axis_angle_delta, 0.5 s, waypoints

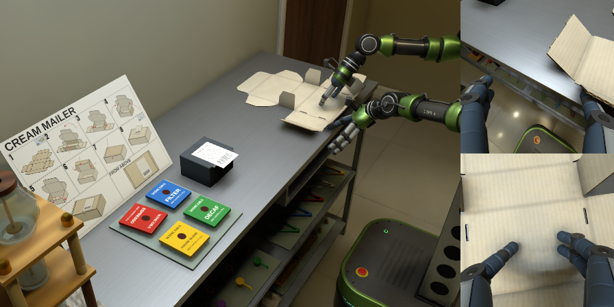R 451 -23 23, 41 -7 -91, -4 -100 6, 58, tips 0 -38 146, 12 38 146, -12 38 147. L 323 208 26, 60 39 -70, 46 -88 -10, 126, tips 0 76 145, 12 -74 147, -12 -74 147. Base. Camera -122 1429 891, 46 -66 -59, -82 -57 0

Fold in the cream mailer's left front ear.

right position: -0.1 -0.2 -0.8; rotation: -0.74 0.65 -0.18 0.7; gripper: 6.7; thumb: 0.0 -0.8 0.0; index: 0.0 0.0 0.0; middle: 0.0 0.1 0.1
left position: 4.9 -2.1 2.7; rotation: -0.42 0.90 -0.14 11.3; thumb: 0.0 0.0 0.0; index: 0.0 0.0 0.0; middle: 0.0 0.0 -0.1
base: 0.0 0.0 0.0
